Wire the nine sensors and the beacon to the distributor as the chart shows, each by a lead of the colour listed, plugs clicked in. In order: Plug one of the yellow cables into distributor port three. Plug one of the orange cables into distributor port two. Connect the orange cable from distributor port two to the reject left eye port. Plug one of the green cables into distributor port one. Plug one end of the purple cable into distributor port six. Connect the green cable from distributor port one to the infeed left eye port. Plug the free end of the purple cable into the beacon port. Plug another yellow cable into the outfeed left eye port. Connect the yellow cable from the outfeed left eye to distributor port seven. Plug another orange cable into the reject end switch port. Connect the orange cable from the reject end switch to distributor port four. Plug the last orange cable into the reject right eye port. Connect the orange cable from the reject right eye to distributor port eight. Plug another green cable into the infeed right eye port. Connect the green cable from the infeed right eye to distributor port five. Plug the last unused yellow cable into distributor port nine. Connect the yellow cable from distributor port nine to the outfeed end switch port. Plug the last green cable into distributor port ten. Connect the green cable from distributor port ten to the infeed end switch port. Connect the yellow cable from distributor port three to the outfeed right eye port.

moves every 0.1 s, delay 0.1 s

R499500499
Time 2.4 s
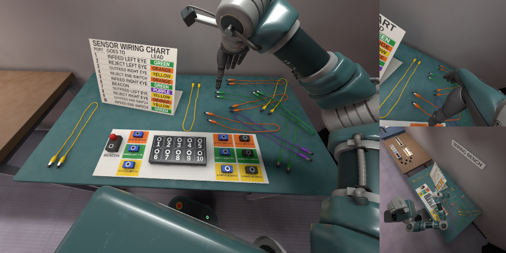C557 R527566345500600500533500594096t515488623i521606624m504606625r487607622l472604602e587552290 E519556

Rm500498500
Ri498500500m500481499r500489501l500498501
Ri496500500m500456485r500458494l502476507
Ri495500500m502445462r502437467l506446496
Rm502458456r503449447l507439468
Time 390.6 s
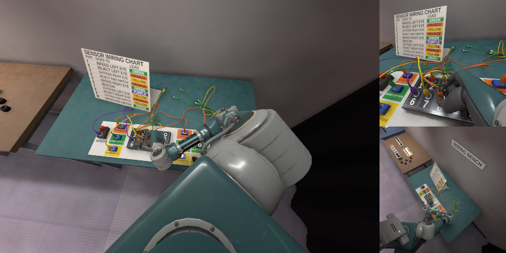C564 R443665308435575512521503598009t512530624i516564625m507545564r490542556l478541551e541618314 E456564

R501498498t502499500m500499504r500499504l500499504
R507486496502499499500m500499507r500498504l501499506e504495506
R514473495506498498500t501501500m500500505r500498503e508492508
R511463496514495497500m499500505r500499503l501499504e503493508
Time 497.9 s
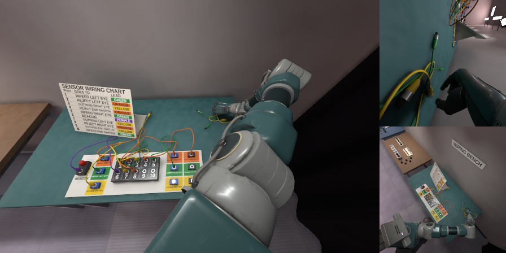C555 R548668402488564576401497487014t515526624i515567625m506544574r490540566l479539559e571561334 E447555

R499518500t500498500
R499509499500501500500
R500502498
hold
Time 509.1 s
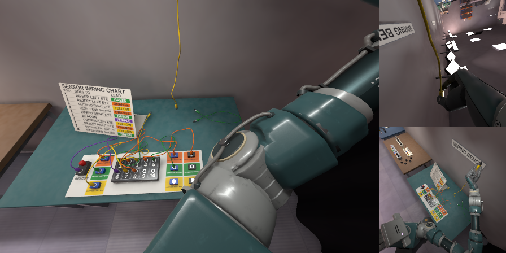C555 R492475389474435572405503468002t514536624i516560625m507545563r490543556l478542550e584508301 E447555

hold
hold
hold
hold
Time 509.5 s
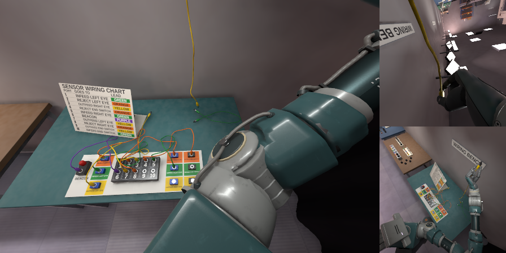C555 R492475389474435572405503468002t514536624i516560625m507545563r490543556l478542550e584508301 E447555

hold
hold
hold
hold
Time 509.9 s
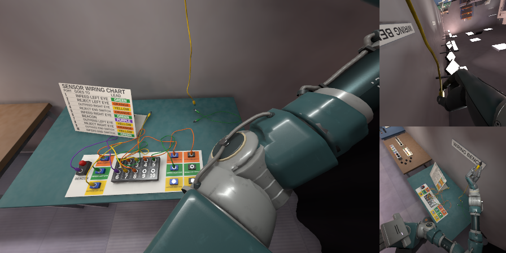C555 R492475389474435572405503468001t514536624i516560625m507545563r490543556l478542550e584508301 E447555

hold
hold
hold
hold
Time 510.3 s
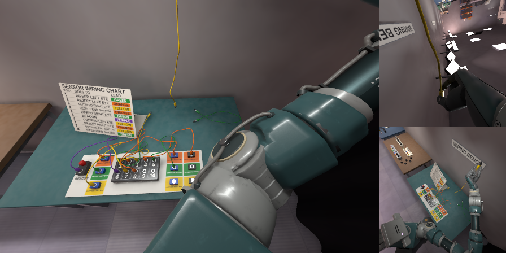C555 R492475389474435572405503468001t514536624i516560625m507545563r490543556l478542550e584508301 E447555

hold
hold
hold
hold
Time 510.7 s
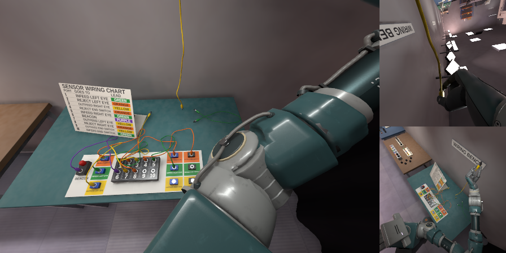C555 R492475389474435572405503468001t514536624i516560625m507545563r490543556l478542550e584508301 E447555

hold
hold
hold
hold
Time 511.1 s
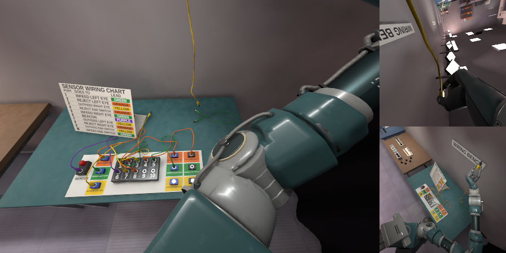C555 R492475389474435572405503468001t514536624i516560625m507545563r490543556l478542550e584508301 E447555

hold
Rt501511497
hold
hold
